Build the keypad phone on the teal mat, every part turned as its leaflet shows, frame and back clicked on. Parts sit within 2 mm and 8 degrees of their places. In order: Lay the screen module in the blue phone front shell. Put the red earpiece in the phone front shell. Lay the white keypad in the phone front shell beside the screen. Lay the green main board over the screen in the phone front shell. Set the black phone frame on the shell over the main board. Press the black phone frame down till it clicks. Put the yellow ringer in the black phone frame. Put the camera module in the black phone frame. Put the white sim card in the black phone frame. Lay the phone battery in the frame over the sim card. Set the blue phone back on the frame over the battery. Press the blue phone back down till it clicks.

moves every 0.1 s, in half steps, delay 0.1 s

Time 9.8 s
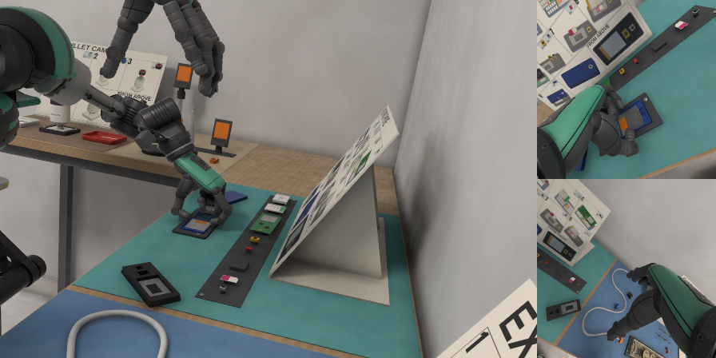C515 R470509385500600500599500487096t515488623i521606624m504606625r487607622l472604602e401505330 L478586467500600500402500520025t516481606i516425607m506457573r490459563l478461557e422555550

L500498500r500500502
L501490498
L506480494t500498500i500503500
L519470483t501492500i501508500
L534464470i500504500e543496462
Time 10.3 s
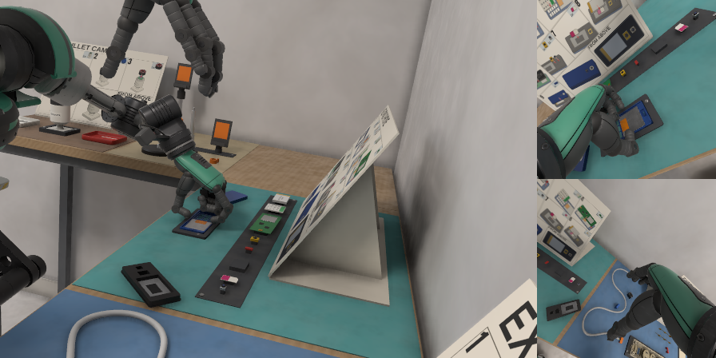C515 R470509386500600500599500487096t515488623i521606624m504606625r487607622l472604602e401505330 L479584466500600499402500520025t516481606i516425607m506457574r490459565l478461559e423555550

L553466451t500498499i500502499m500500499r500500499l501500499
L569472437t500504500i500502500m500500501r500500501l501500500
L577484432t501500500i500504500m500500501
L577496432t501498501
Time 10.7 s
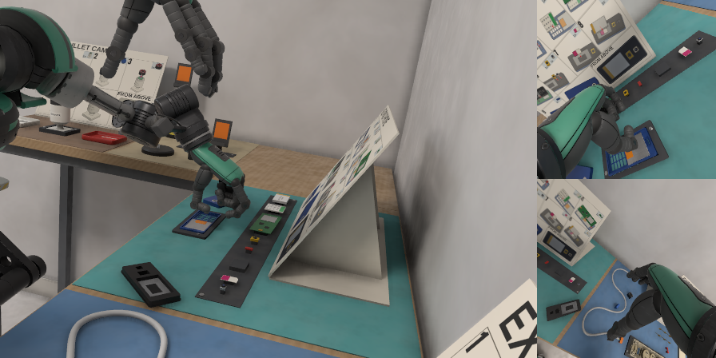C515 R470509386500600500599500487096t515488623i521606624m504606625r487607622l472604602e401505330 L487578459500600500402500520017t516475606i517430607m506457574r490459565l479461559e433555538

L565512442t500496500i500504500
L550524456t500496500
L530526475t500496500i500502500
L512522489
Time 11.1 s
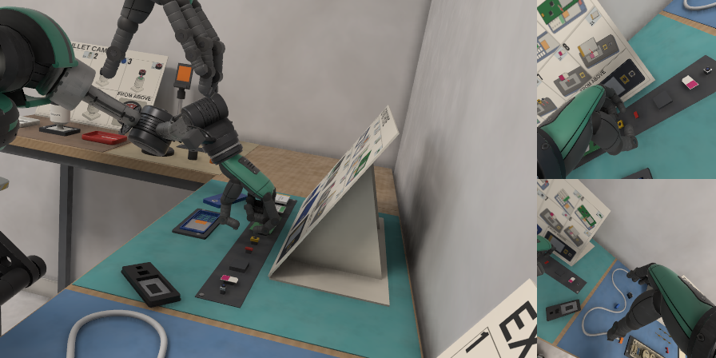C515 R470509385500600500599500487096t515488623i521606624m504606625r487607622l472604602e401505330 L502580445499600500402499520012t517473606i518435608m506457574r490459566l479461559e441555523

L503514499t500500499i500502499m500500499r500500499
Lt500499499i501504499m500500497r500500497l500500498
Lt500501500i500500501m500499500r500501500l500501500
Lt500498500i500502500m500499500r500501500
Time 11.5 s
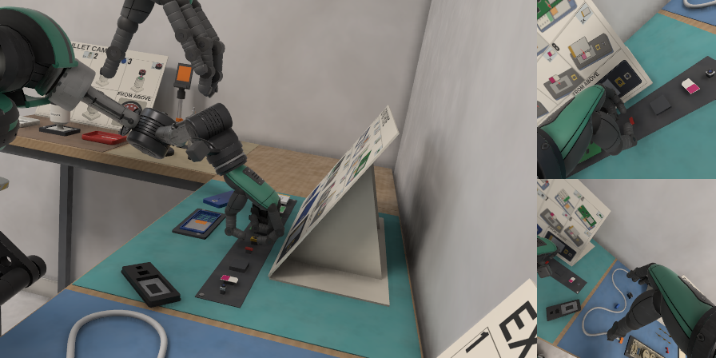C515 R470509386500600500599500487096t515488623i521606624m504606625r487607622l472604602e401505330 L504583443500600500402500520009t517471606i518437607m506457573r490459565l479461559e441556522

L500500500t500499501i499498501m500500502r500500501l500500501
L500508500i500499500
L500514500
L498514499
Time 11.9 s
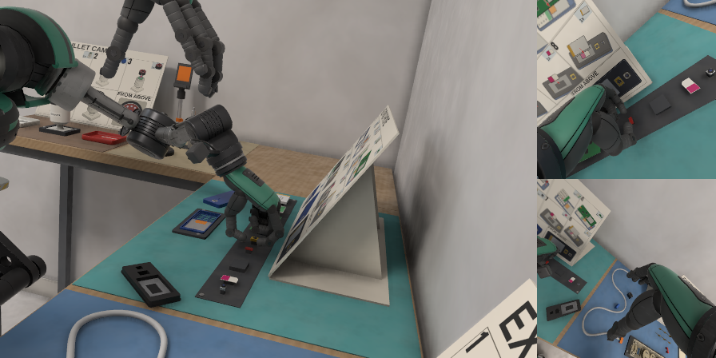C515 R470509385500600500599500487096t515488623i521606624m504606625r487607622l472604602e401505330 L504584443500600500402500520008t517470607i518436608m506457574r490460566l479461559e440556522

L500510500
hold
hold
hold
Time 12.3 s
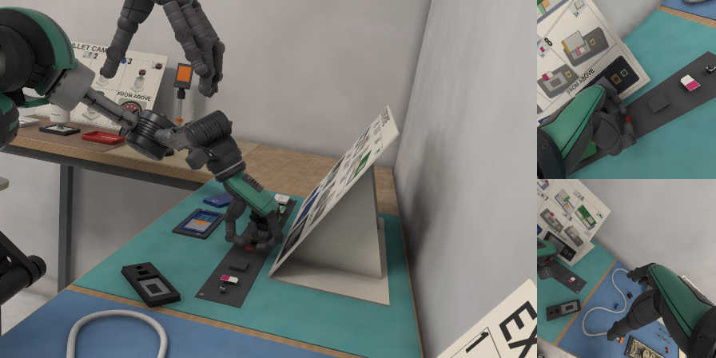C515 R470509385500600500599500487096t515488623i521606624m504606625r487607622l472604602e401505330 L504586443500600500402500520008t517470607i518436608m506457574r490460566l479461559e440557522

Lt500495500i500505500
hold
Li500505500
Li501505500
Lt500502499i500501499
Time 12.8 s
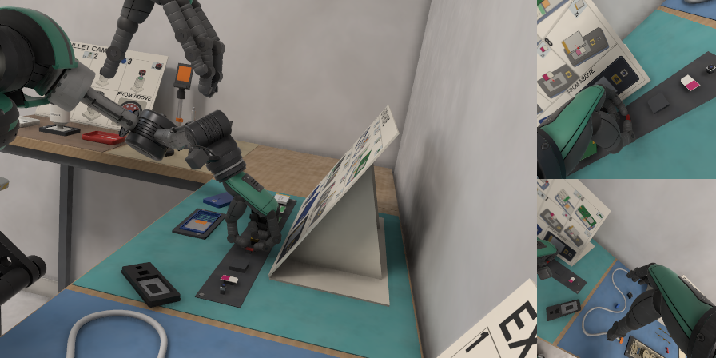C515 R470509385500600500599500487096t515488623i521606624m504606625r487607622l472604602e401505330 L504586443500600500402500520002t517465607i518441608m506457574r490460566l479461559e440557522

Lt501500498i501503498m500500498r500500499l500500499
L497498501t501498498m500500497r500500497l501500497
L497492501t501496498i501504498m500500497
L490480505m500500497r500500497l501500497e503488510
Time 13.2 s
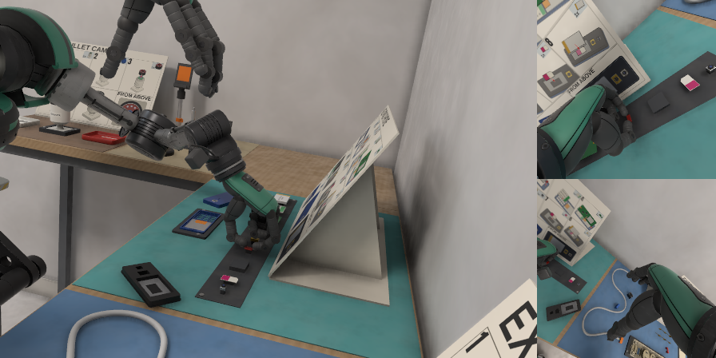C515 R470509385500600500599500487096t515488623i521606624m504606625r487607622l472604602e401505330 L503585443500600500402500520002t518467606i519442607m506457573r490460564l479461558e440557522

L476468513m500500497r500500497
L456466527m500500497l500500498
L433474538m500500497r500500497l500499498
L419486548500502500500
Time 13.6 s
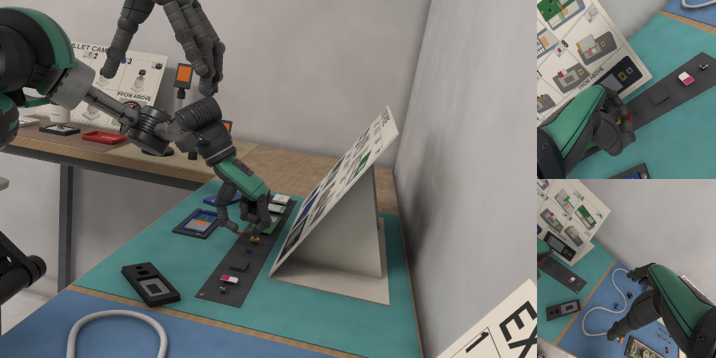C515 R470509385500600500599500487096t515488623i521606624m504606625r487607622l472604602e401505330 L497579447500600499402500520002t518466606i519442608m506457568r490460561l479461555e439555526

L412500550m500500497r500499498l500499498
L420514546
L436526537
L458530523m500499499r499499499l500499500
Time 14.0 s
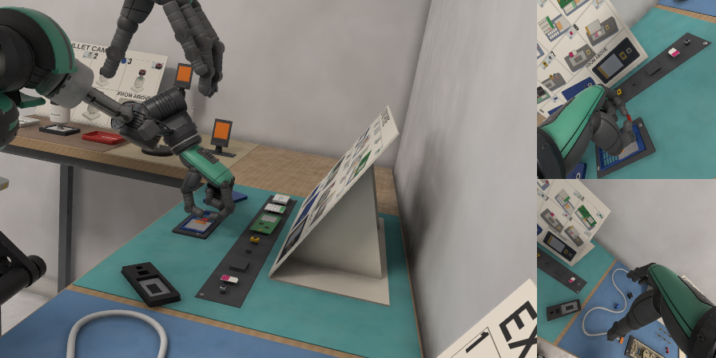C515 R470509386500600500599500487096t515488623i521606624m504606625r487607622l472604602e401505330 L481580457501600499402501521002t518466606i519442608m506456565r490459558l479459552e431556539

L479528512
L492518504
hold
L500502500
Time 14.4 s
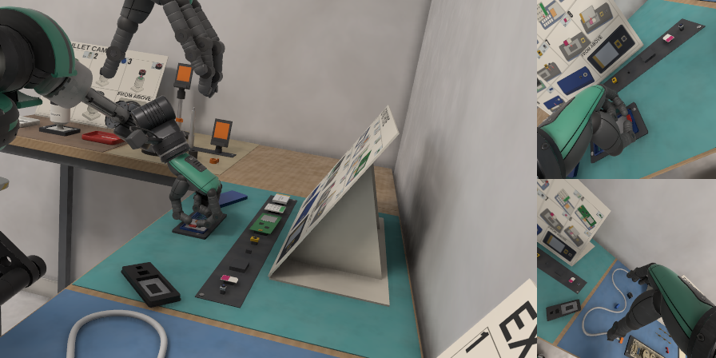C515 R470509385500600500599500487096t515488623i521606624m504606625r487607622l472604602e401505330 L477585459500600499402501521003t518466606i519442608m506456564r490459558l478459552e426558544

hold
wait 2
L499502504500498500500
L498504506500496500500
L499506504500496500500
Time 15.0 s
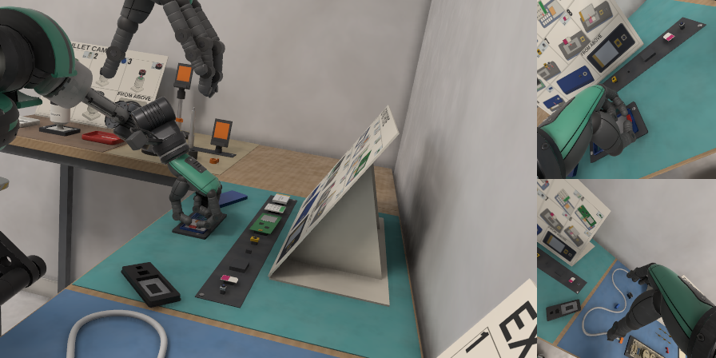C515 R470509385500600500599500487096t515488623i521606624m504606625r487607622l472604602e401505330 L477585460500600499402500520003t518466606i519442608m506456564r490459558l478459552e426558544

L499506502t500497499i500503499r500499500
Lt500499500i500501500r500499500
Lt500501500i500499500r500501500
Lt500502500i500498500r500501500
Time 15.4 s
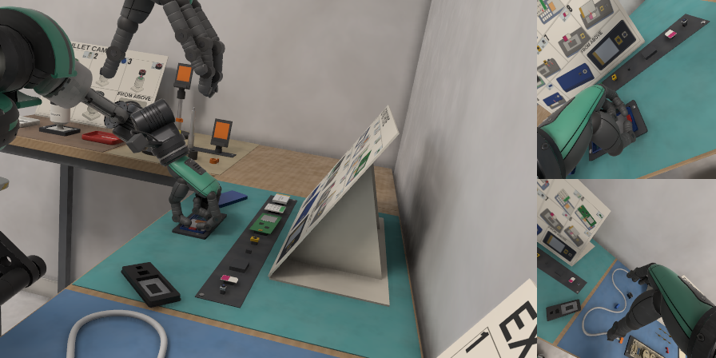C515 R470509385500600500599500487096t515488623i521606624m504606625r487607622l472604602e401505330 L477586460500600499402500519003t518466606i519442608m506456564r490458558l478458552e425558545

Lt500503500i500497500
Li499496500m500501504r500500503l500501502
Lm500501507r500501504l501503503
Lm500501507l501502503
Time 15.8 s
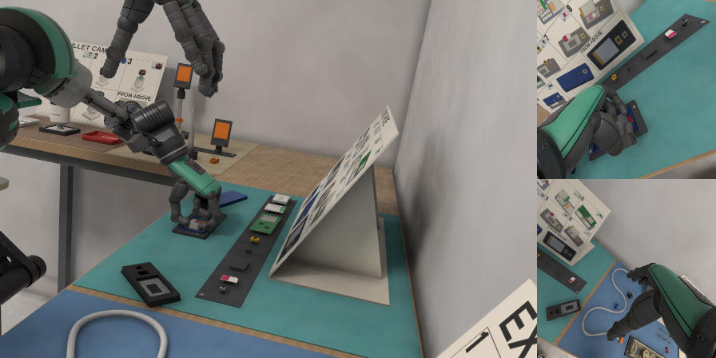C515 R470509385500600500599500487096t515488623i521606624m504606625r487607622l472604602e401505330 L477586460500600499402500519007t518469606i518438608m506456567r490459560l478459554e425558545

Li500499500m500500505r500500502l500500502
Lr500500502l500500502
Lm500499502r500500502
Lr500500502l500500502
Lm500500501r500500502
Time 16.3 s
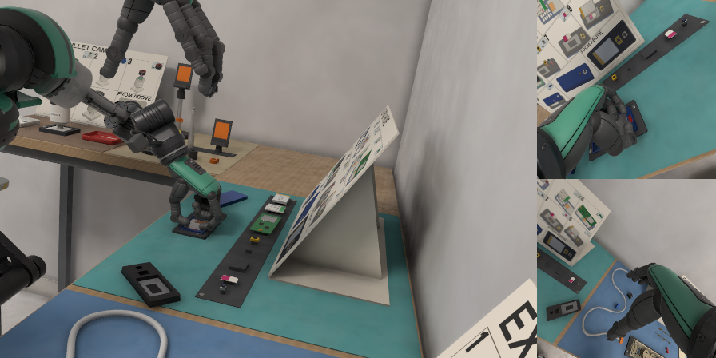C515 R470509385500600500599500487096t515488623i521606624m504606625r487607622l472604602e401505330 L477586460500600499402500519008t518469606i518437608m506456574r490460564l478461558e425558545

Lr500500502l501500502
L500496500l501500501
L500492500
L498492495
L496496492e508496494
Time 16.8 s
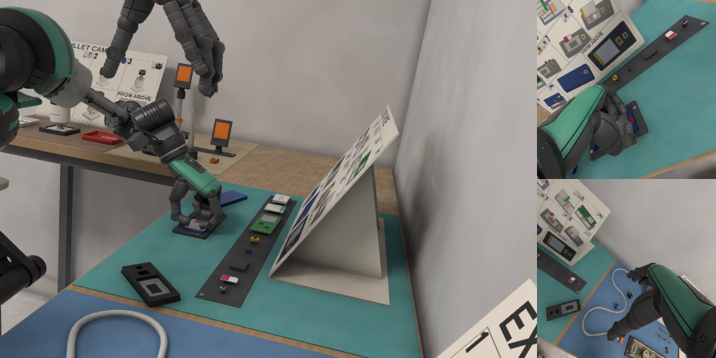C515 R470509385500600500599500487096t515488623i521606624m504606625r487607622l472604602e401505330 L477586460500600499402500519008t518469606i518437608m506457574r490460566l479461559e426558545

Le506496496
hold
hold
Lt500497500i500503500
Lt500495500i501505500
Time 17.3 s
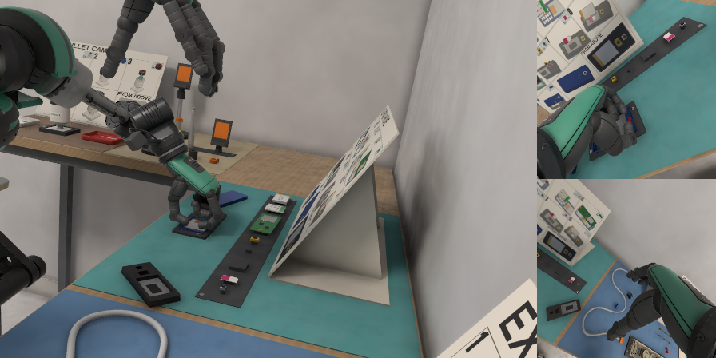C515 R470509385500600500599500487096t515488623i521606624m504606625r487607622l472604602e401505330 L476585459500600500402500519008t518469606i518437608m506457574r490460566l479461559e426558544

hold
Li500504500
hold
Lt500499500
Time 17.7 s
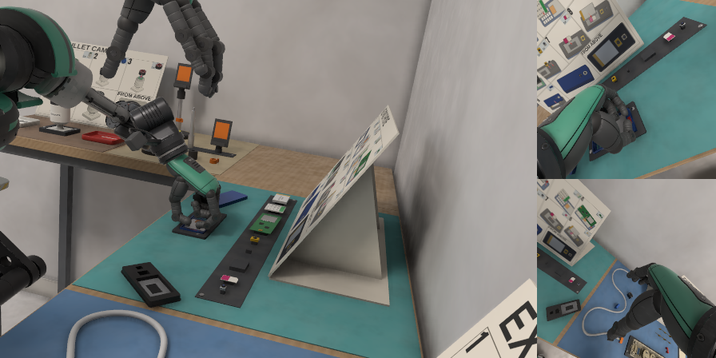C515 R470509385500600500599500487096t515488623i521606624m504606625r487607622l472604602e401505330 L476585459500600500402500519001t518465606i519442608m506457574r490460566l479461559e426558544

Lt500501499i500502499
Lt500495496i501507496m500500498r500500498l500500499
Lt499500500i500501500m499500500r500500501l500500501
L498502499t501496498i501504498m500500499r500500499l500500499
L498506499t500501502i499496502m500500501r500500501l500500501
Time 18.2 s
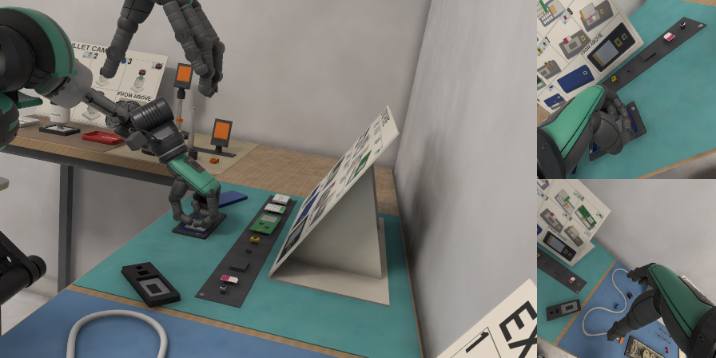C515 R470509385500600500599500487096t515488623i521606624m504606625r487607622l472604602e401505330 L476585459500600500402500519000t518462604i519447606m506457573r490460565l479461559e426558544

L500506500
L500504500
L502502501
L501502503
